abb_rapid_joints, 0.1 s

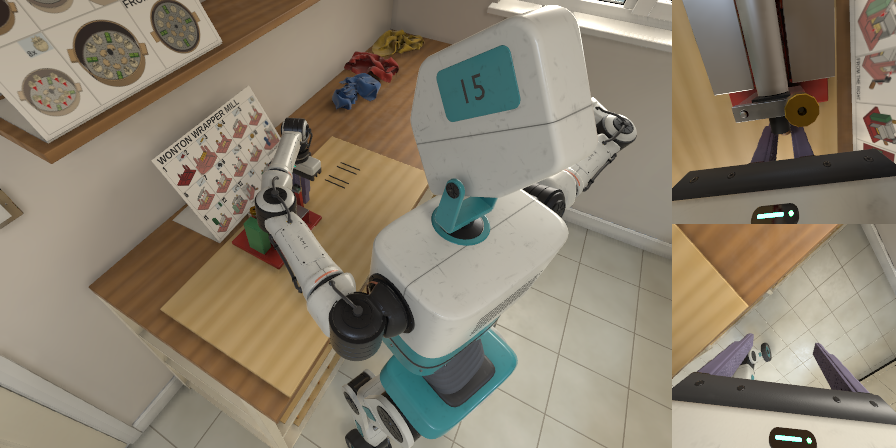R joints -21 95 39 100 -83 107 -142, 362 -503 1037, 0 0 -100, -41 -91 0, 112. L joints 90 0 -94 42 -87 87 -24, 595 32 902, 0 0 -100, 92 39 0, 20. Torso joints 353. Base. Camera -154 427 1773, 52 -37 -77, -58 -82 0
T_ROB_R: MoveAbsJ [-21.1,94.7,38.9,99.7,-82.6,106.7,-142.5], vmax, fine, tool0;
T_ROB_R: g_MoveTo 111.7;
T_ROB_L: MoveAbsJ [89.6,-0.2,-93.6,42.2,-87.4,87.2,-24.4], vmax, fine, tool0;
T_ROB_L: g_MoveTo 20.0;
Set_torso [352.9];
Set_base [0.0,0.0,0.0];

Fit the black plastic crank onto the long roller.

T_ROB_L: MoveAbsJ [89.7,-0.2,-93.6,42.1,-87.4,87.3,-24.7], vmax, fine, tool0;
T_ROB_L: g_MoveTo 17.2;
